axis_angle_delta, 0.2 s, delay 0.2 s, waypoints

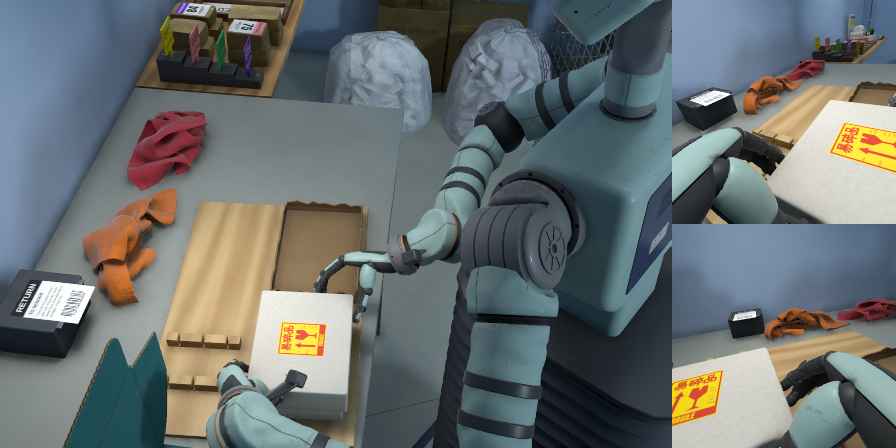R 291 269 87, -3 78 -62, 100 4 0, 61, tips 12 -2 105, 17 76 105, 3 67 105. L 272 454 87, 2 -58 -81, -100 -3 0, 53, tips 12 -7 104, 17 -76 106, 3 -68 105. Base. Camera -213 823 1037, 47 -52 -72, -74 -67 -1

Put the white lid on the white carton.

right position: 0.0 0.2 -0.4; rotation: -0.57 -0.47 0.67 0.9; gripper: 4.7; thumb: 0.1 0.5 0.1; index: 0.0 -0.3 0.1; middle: 0.0 -0.1 0.0
left position: 0.0 -0.1 -0.4; rotation: 0.13 -0.51 0.85 0.6; gripper: 3.8; thumb: 0.4 -0.8 0.0; index: 0.0 0.5 0.0; middle: 0.0 0.1 -0.1
